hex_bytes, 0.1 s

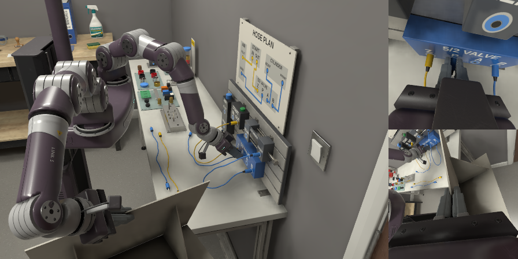R -153 538 530, 47 62 62, 38 49 -78, 7. L 177 769 1099, 71 68 16, 23 -1 -97, 13. Base. Camera 847, 0 51 86, 100 0 0

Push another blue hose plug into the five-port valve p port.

800800800800800800FEE800800800800800800FFF800800800
